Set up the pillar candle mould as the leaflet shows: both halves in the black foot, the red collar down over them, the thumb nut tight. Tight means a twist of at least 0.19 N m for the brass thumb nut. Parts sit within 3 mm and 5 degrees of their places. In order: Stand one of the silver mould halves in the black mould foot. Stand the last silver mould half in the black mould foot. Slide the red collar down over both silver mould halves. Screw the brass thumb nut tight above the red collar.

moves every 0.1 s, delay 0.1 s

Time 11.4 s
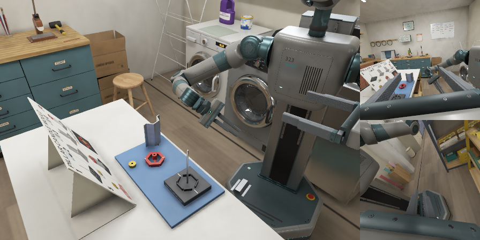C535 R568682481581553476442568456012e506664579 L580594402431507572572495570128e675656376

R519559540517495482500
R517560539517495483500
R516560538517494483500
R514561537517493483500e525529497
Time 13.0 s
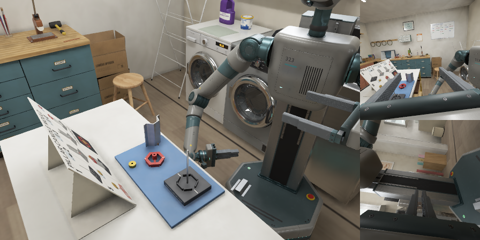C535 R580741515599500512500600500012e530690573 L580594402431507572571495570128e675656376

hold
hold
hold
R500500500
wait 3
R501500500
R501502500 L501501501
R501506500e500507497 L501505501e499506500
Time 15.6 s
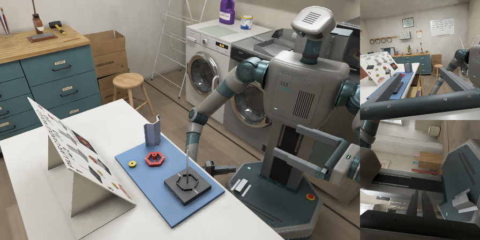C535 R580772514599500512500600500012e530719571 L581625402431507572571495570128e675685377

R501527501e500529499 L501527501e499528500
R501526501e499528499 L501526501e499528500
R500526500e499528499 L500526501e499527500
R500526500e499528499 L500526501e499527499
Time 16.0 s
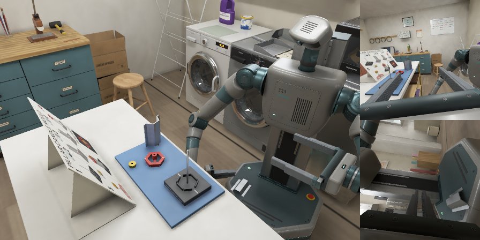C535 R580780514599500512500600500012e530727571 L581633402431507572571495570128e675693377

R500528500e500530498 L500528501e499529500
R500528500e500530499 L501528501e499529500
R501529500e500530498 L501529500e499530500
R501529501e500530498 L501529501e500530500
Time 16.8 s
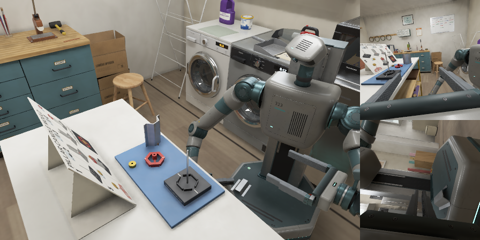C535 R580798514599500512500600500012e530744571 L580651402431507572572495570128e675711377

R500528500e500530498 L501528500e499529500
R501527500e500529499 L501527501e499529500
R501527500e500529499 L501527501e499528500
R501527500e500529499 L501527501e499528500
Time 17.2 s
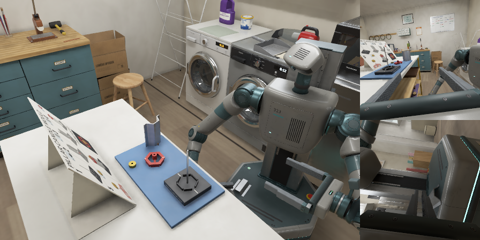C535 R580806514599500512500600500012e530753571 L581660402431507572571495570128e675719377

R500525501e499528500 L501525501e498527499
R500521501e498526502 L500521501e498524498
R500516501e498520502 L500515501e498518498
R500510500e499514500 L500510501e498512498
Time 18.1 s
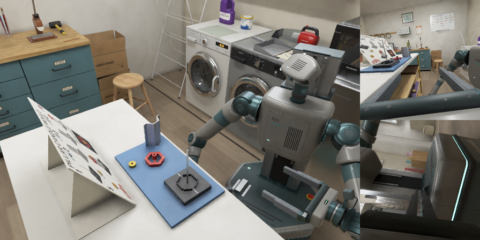C535 R580816514599500512500600500012e529765572 L580669402431507572572495570128e675730376

R511511498499499507500
R516512498499499509500
R517510499499500508500
R516506501
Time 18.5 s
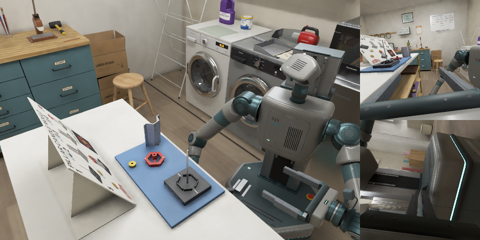C535 R583818514599505513495600499012e530765573 L580669402431507572572495570128e675730376

R514503503
R513501504
R513500504
R513500504
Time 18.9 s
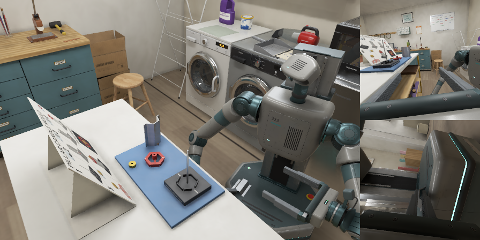C535 R587820514599510512490600499012e531765575 L580669402431507572572495570128e675730376

R512500504
R509500503
hold
hold
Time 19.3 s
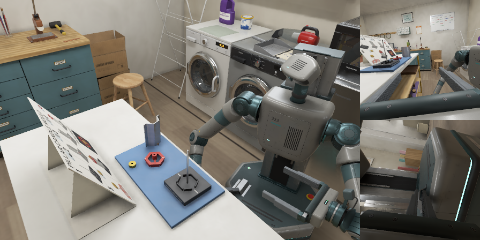C535 R591820515599510512490599499012e532765577 L580669402431507572572495570128e675731376

hold
hold
R500499500500500500488
hold
hold
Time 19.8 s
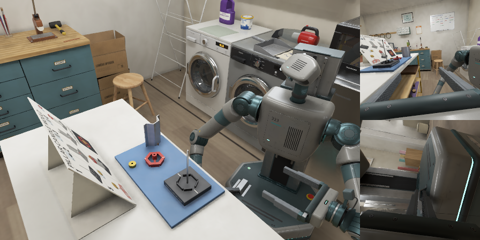C535 R591820515599510512490599499008e532765577 L580669402431507572572495570128e675731376

hold
hold
hold
R495488499
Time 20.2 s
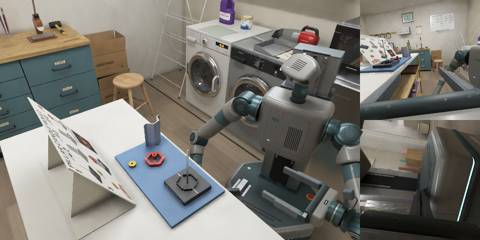C535 R592819515599509512491600499003e533765577 L580669402431507572572495570128e675731376

R491473497
R486455493498499503500
R485442489496499503500
R487436482493499504500
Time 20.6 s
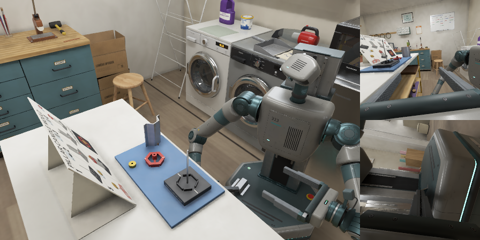C535 R589814515599511512489599499002e529763579 L580669402431507572572495570128e675731376

R489434476490499506500
R492436469486499508500
R494439465483498511500
R496443462481498512500
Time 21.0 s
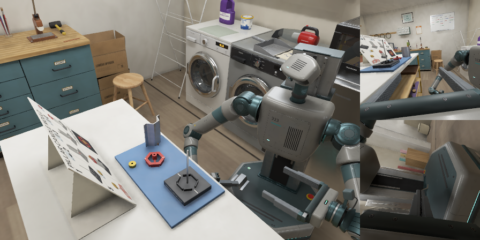C535 R585794508597519512482598489002e521755580 L580669402431507572572495570128e675731376

R496447460480499513500
R497450460479499513500
R496453460479500514500
R495454460479500514500
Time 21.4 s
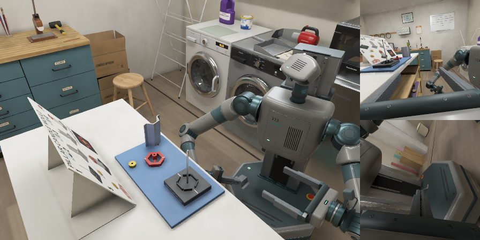C535 R584778496593535509469590470002e515752575 L580669402431507572572495570128e675731376

R493455460479501515500
R490454460480501515500
R487454461480502515500
R483453462480502516500e482487465
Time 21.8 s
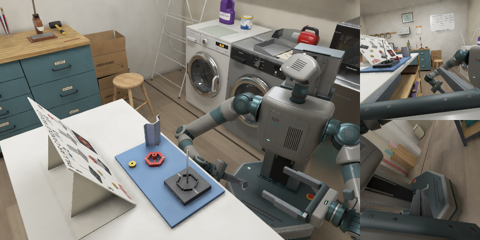C535 R582764484586551499456575451002e509749566 L580669402431507572572495570128e675731376

R480452462480503516500
R476450463480504516500
R473449464481505516500
R469447465481506516500
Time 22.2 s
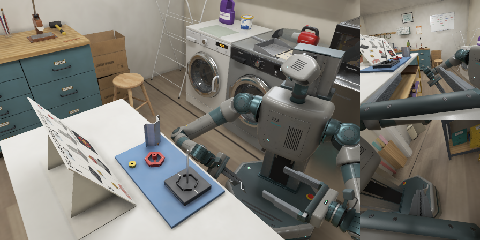C535 R576750472576564485442555439002e503744555 L580669402431507572572495570128e675731376

R466446466481507516500
R462444466482508516500
R459443467482508516500
R458444469483508515500
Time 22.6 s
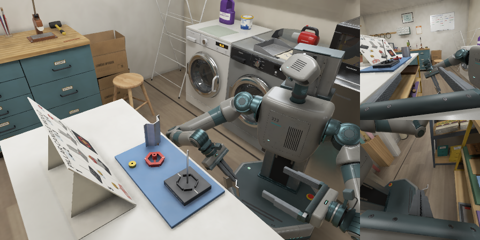C535 R565734462562571468431531435002e496735547 L580669402431507572572495570128e675731376

R459446471483508515500
R464454476486507512500
R472463482488506510500
R482476489
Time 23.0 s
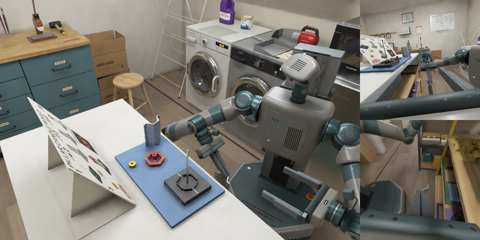C535 R553718453547573451422508438002e491724542 L580669402431507572572495570128e675731376

hold
R496494498
hold
R500498500
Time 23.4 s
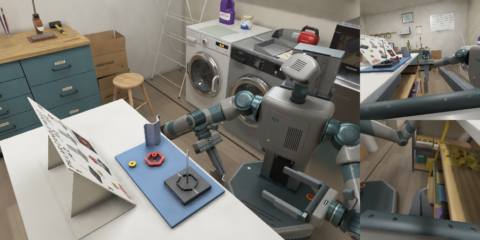C535 R548713450542572445420501440002e489721541 L580669402431507572572495570128e675731376

hold
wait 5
R501498501 L501498501
R501495501e500497498 L501495501e499497500
R501490501e500493498 L501491501e499492500
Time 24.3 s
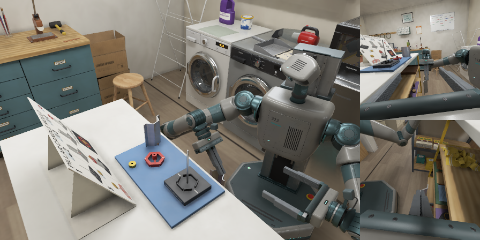C535 R548712450542572445420500440002e489721541 L580669402431507572572495570128e675731376

R501485501e501487499 L501485501e499486500
R501479500e501481499 L501480501e499481501
R501474500e501476499 L501474501e499475501
R501469500e500471498 L500470501e499471500
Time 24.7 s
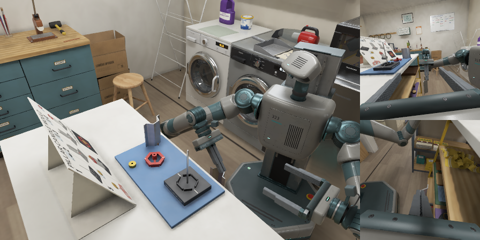C535 R548708450542572445420500440002e489718541 L581665402431507572572495570128e675727376

R500464501e499468497 L500465500e498467498
R500464501e499468497 L501464500e498467498
R500466501e499469498 L501466500e498468499
R501469501e500471498 L501468501e499470500
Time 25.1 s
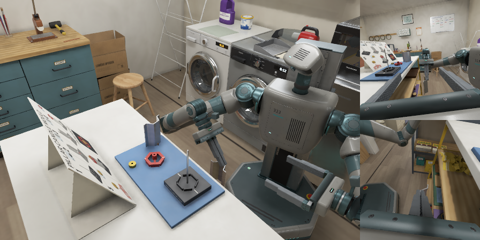C535 R548698450542572445420500440002e489708540 L580655402431507572572495570128e674718376

R501470501e500471499 L501470501e499471500
R501471501e500472499 L501471501e499472500
R501471500e500473499 L501472501e499473500
R501472500e501474499 L501472501e499473501
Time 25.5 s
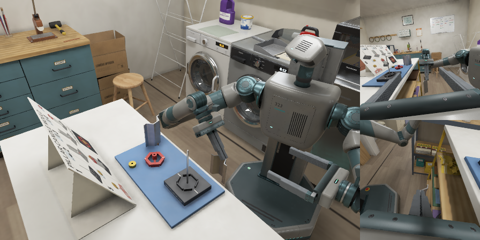C535 R548689450542572445420500440002e489699540 L580646402431507572572495570128e674709375

R501470500e501472499 L501471501e499472501
R501469501e501471499 L501469501e499470500
R501469501e500471500 L501469501e499470500
R501470501e500471500 L501470500e499471500
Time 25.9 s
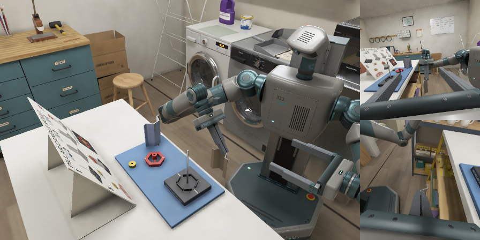C535 R548680450542572445420500440002e489691540 L581637402431507572572495570128e674700375

R500471501e500472500 L501471500e499472500
R500471501e500473499 L501471500e499472500
R500471501e500474499 L501472501e499473500
R501473500e501475499 L501473501e499474501
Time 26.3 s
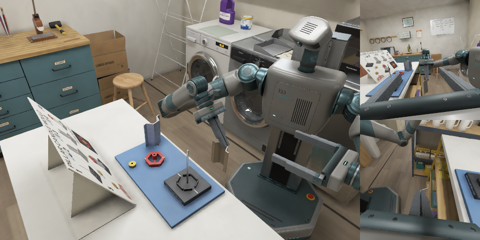C535 R548671450542572445420500440002e489682540 L581628401431507572572495570128e674691375

R501472500e501473499 L501472501e499473501
R501471500e501472499 L501471501e499472501
R501469501e500471499 L500469501e499470500
R501470501e500472500 L500471501e499471500
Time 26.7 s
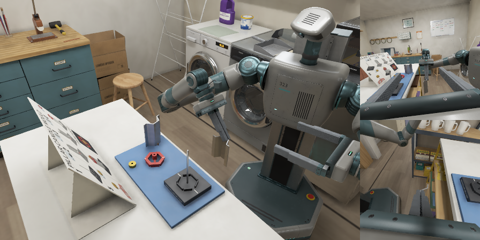C535 R548663450542572445420500440002e489673540 L581620402431507572572495570128e674683375

R501471501e500472500 L501471501e499472500
R501471501e500473499 L501472501e499473500
R501473501e501475500 L501473501e499474501
R501471501e501473499 L501471501e499472500
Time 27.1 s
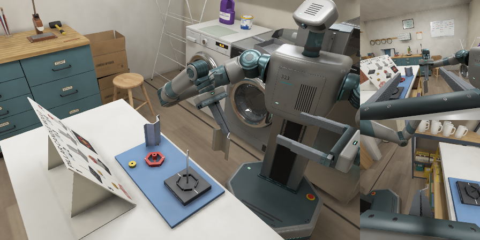C535 R548654450542572445420500440002e489665540 L580611402431507572572495570128e674674375

R501472501e501473500 L501471500e499472501
R500470500e500472499 L501470501e499471500
R500471500e500472499 L501471500e499472500
R500472500e500473499 L501472501e499473500
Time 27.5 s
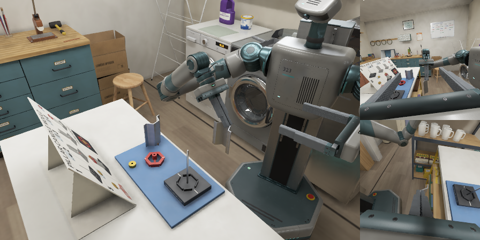C535 R548646450542572445420500440002e489656540 L580603402431507572572495570128e674666375

R501475501e501476500 L501475501e500475501
R501479501e502479502 L501479501e501478503
R501484501e502485502 L501485501e501484503
hold
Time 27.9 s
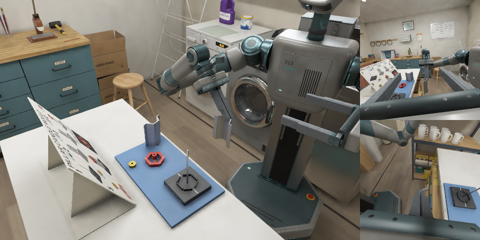C535 R548639450542572445420500440002e489649540 L580595402431507572572495570128e674658376

hold
hold
hold
hold
R496490492
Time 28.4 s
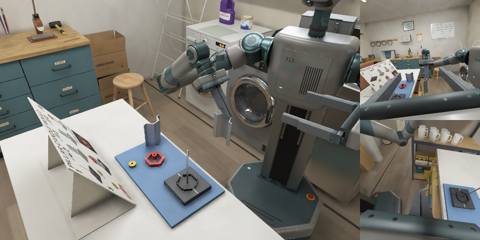C535 R548638450542572445420500440002e489646541 L580594402431507572571495570128e675656376

R489484481
R479483464
R470488450
R464494440
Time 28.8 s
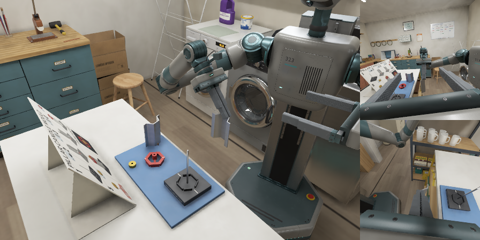C535 R544634443542572445420501440002e489644536 L580594402431507572571495570128e675656376

R461498436499501501500
R460500434
R459502434
R459504436
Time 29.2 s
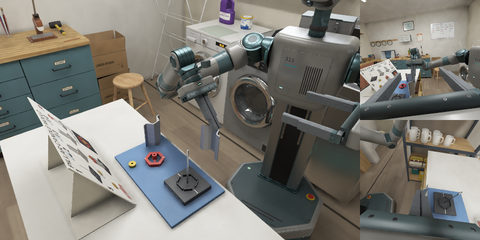C535 R532633424542572445420501440002e490643523 L580594402431507572571495570128e675656376

R459507441
R463508452
R469509464
R479507479
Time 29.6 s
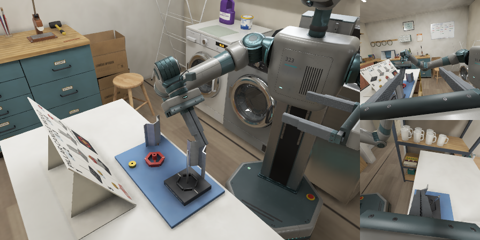C535 R519636406542572445420501440002e492640511 L580594401431507572571495570128e675656376

hold
hold
hold
hold
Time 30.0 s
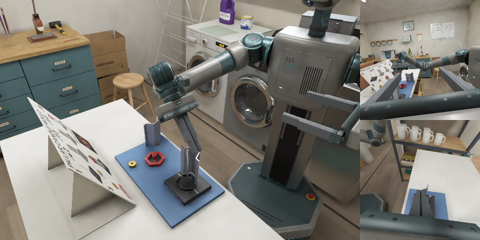C535 R515637403541572444420500440002e493639509 L580594402431507572572495570128e675656376

hold
R500499500
R499500500
R498501500
R497502500
R498503500
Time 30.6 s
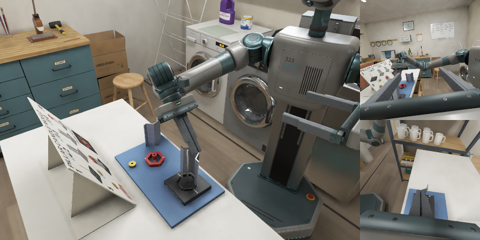C535 R515638402541572444420500440002e493639508 L580594402431507572572495570128e675656376

R498504500
R500504500
R500505501
R501505501
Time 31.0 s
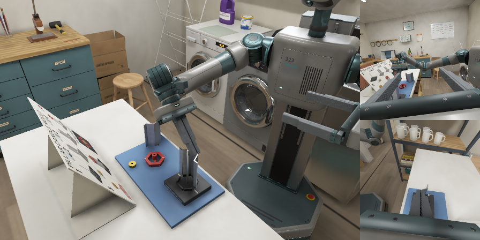C535 R514639402541572444420500440002e493640509 L580594402431507572572495570128e675656376

R501505501
R501505501
R501506501
Re503506499
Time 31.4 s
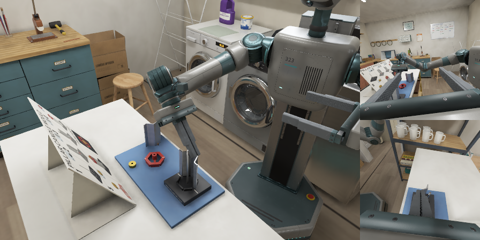C535 R514641402541572444420500440002e493641509 L580594402431507572572495570128e675656376

R501503501
hold
hold
hold
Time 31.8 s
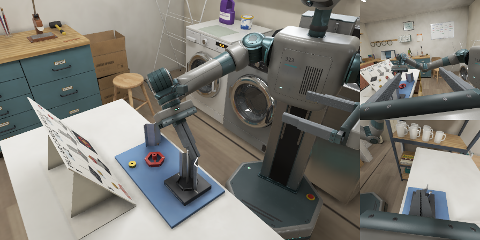C535 R514642402541572444420500440002e494642509 L580594402431507572572495570128e675656376

R500499501500500500511 L512499496
R500496502 L524499490
R496486507 L540499482
R492475514 L550499477
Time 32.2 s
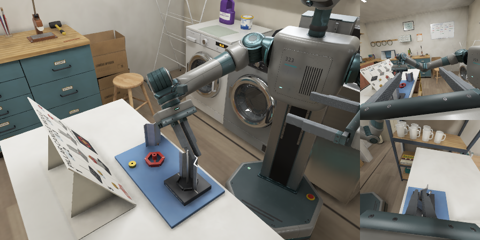C535 R514642402541572444420500440013e494642509 L584594400431507572571495570128e677656376

R483467528500502500500 L555498475
R475466543500504500500 L555499476
R468474555500506500500 L547499480
R465483563500507500500 L536499485
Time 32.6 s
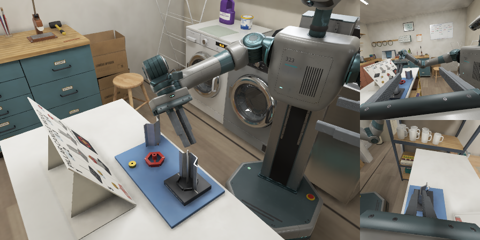C535 R509633410540572443418500442013e491638514 L600594392430507571571495570128e689655376

R464494566501507500500e488501560 L523499491
R464501568501507500500e491503564
R464504568501508500500e494502567
R464505568501508500500e497500570 L502499500
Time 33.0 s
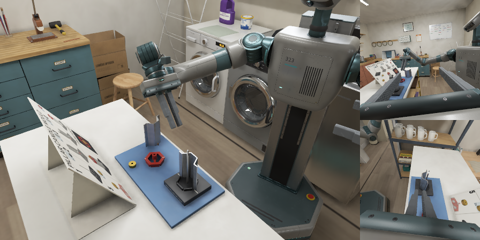C535 R498631430535572440414500449013e486637532 L607594388431507572571495570128e695654376

R464504569501508501500e500498571
R465505568501508501500
R465507566501508501500
R468510561501507500500
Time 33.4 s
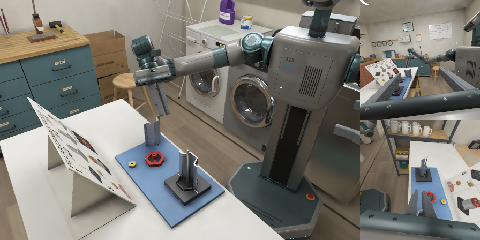C535 R487633451529573438410499457013e486637554 L607594388431507572571495570128e695654376

R476515545501505500500
R485518527501504500500
R494515512
hold
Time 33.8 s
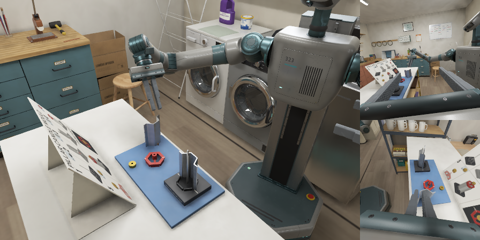C535 R480638464526573437407500462013e489635572 L607594388431507572571495570128e695654376

hold
R501501501
R501500501
hold
hold
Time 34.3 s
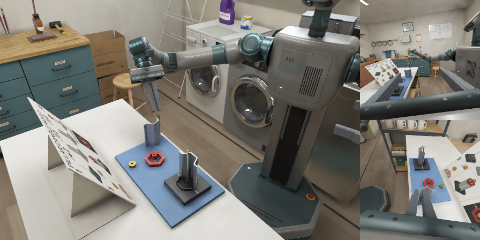C535 R479639465525573437407500463013e490635574 L607594388431507572572495570128e695654376

hold
L502499501
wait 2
R503507495500500500513 L502499501
R505514490
R507519487
R506518488
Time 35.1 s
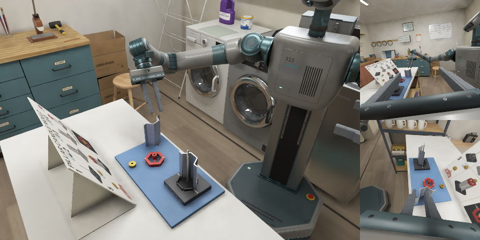C535 R479641464525573437407500463026e490636574 L608594388431507572571495570128e695654376

R504513492
R503507496
hold
hold
